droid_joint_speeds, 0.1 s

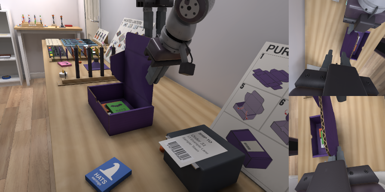R joints 9 67 5 86 52 41 -145, 497 -144 147, -1 53 -85, 100 0 -1, 7. L joints -28 53 19 54 0 51 -62, 542 -66 255, 5 -2 -100, -100 0 -5, 30. Torso joints 924. Base. Camera 205 -568 318, 49 77 -40, 86 -51 6

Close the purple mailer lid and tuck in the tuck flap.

[0.00, -0.01, 0.00, 0.01, 0.00, 0.00, -0.01, 1.00, -0.10, -0.23, 0.20, 0.28, 0.00, -0.24, -0.07, 0.68, 0.000, 0.000, 0.000, 0.00]
